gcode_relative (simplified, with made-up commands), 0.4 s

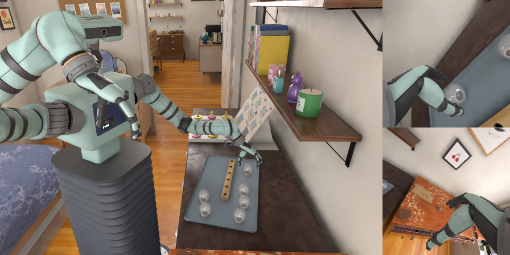R 453 -331 493, 0 0 -100, 100 0 0, 81, tips 13 -10 103, 18 89 104, 3 90 105. L 557 309 52, 0 0 -100, -96 -27 0, 70, tips 13 1 105, 18 -81 106, 3 -80 105. Base. Camera 810 -661 713, -44 79 -43, 88 48 -2

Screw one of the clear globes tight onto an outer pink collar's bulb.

T2 G91 G1 X0.5 Y0.4 Z-11.8 A0.0 B0.0 C0.0 S56.6
T2 M100 (thumb) 0.0 -4.9 -0.2
T2 M100 (index) -0.1 4.1 -0.1
T2 M100 (middle) 0.1 5.6 0.0
